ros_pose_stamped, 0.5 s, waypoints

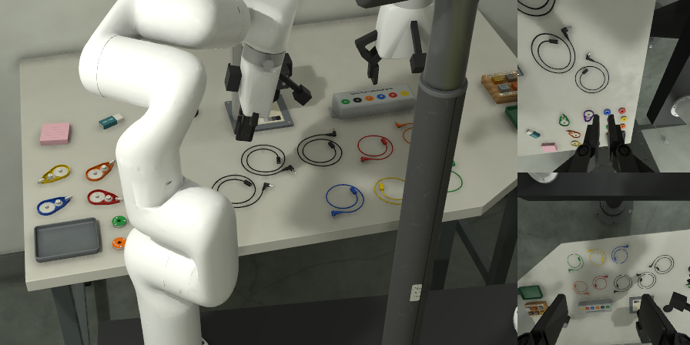R 378 -103 322, 0 0 -100, 0 100 0, 89. L 435 169 183, -8 23 -97, -100 -3 7, 11. Camera -845 284 1191, 75 -8 -66, -11 -99 -1
right_pose: {position: {x: 0.3776, y: -0.1031, z: 0.3217}, orientation: {x: 0.000, y: 1.000, z: -0.001, w: 0.001}}
right_gripper: {position: 0.0890}
left_pose: {position: {x: 0.4350, y: 0.1686, z: 0.1827}, orientation: {x: -0.709, y: 0.694, z: 0.108, w: 0.055}}
left_gripper: {position: 0.0112}

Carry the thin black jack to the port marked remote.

right_pose: {position: {x: 0.3777, y: -0.1032, z: 0.3216}, orientation: {x: 0.000, y: 1.000, z: 0.000, w: 0.000}}
left_pose: {position: {x: 0.4479, y: 0.1449, z: 0.1199}, orientation: {x: -0.906, y: 0.381, z: 0.182, w: 0.016}}
